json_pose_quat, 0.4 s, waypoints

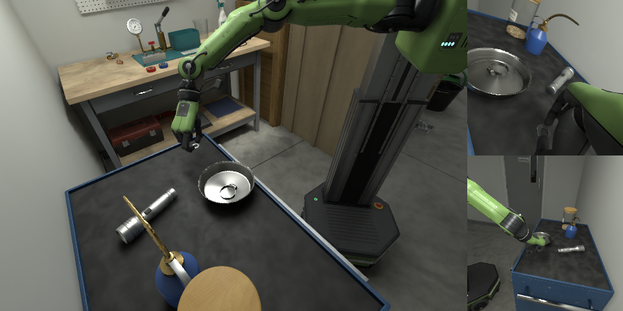R 389 -710 54, 2 7 -100, 99 -17 1, 9, tips 18 29 107, 18 63 108, 6 45 63, -10 43 56. Camera 895 -473 491, -73 -17 -66, -18 98 -6
{"arm": {"position": [0.389, -0.710, 0.054], "rotation": [0.020, -0.765, -0.643, -0.032], "gripper": 0.009, "thumb": [0.018, 0.029, 0.107], "index": [0.018, 0.063, 0.108], "middle": [0.006, 0.045, 0.063], "ring": [-0.010, 0.043, 0.056]}}

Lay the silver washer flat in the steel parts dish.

{"arm": {"position": [0.474, -0.630, 0.062], "rotation": [0.024, -0.741, -0.670, -0.034], "gripper": 0.000, "thumb": [0.018, 0.034, 0.104], "index": [0.019, 0.056, 0.105]}}
